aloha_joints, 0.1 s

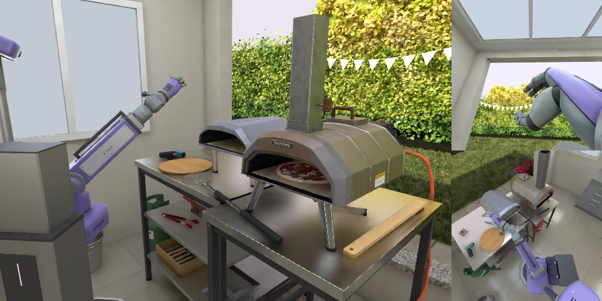R joints 55 130 8 69 -30 -23, 476 -368 477, 98 -11 -15, 8 -46 88, 44, tips 15 18 122, 21 77 123, 4 77 123, -12 79 120, -28 79 107. Torso joints 491. Camera -1055 -758 503, 97 8 -23, 8 -100 0
[0.955, 2.260, 0.008, 1.206, -0.524, -0.407, 0.48, 0.015, 0.018, 0.122, 0.021, 0.077, 0.123, 0.004, 0.077, 0.123, -0.012, 0.079, 0.120, -0.028, 0.079, 0.107, 0.491]

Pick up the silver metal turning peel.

[1.059, 2.257, 0.020, 1.123, -0.687, -0.391, 0.48, 0.015, 0.018, 0.122, 0.021, 0.077, 0.123, 0.004, 0.077, 0.123, -0.012, 0.079, 0.120, -0.028, 0.079, 0.107, 0.491]
